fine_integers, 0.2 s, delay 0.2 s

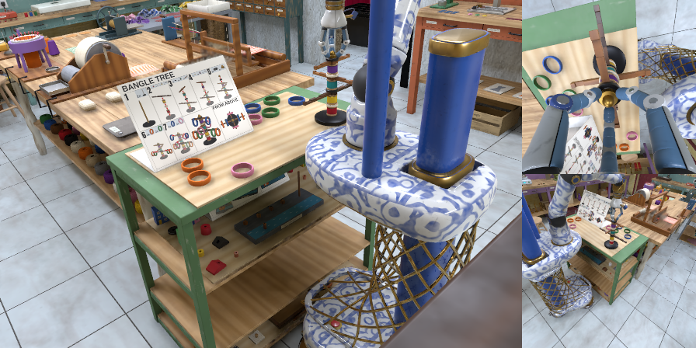R 400 -222 1119, 1 1 -100, -76 65 0, 27, tips 0 -21 147, 18 10 147, -19 11 147. Base. Camera -629 960 1560, 67 -53 -51, -65 -76 -7
40028,-22240,111929,-12988,28415,78,2651,0,-2108,14727,1795,1016,14693,-1891,1137,14716,0,0,0

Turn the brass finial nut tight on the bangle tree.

40007,-22246,111912,-12982,28422,81,566,0,-584,14038,162,136,13841,-177,111,13817,-2,15,0
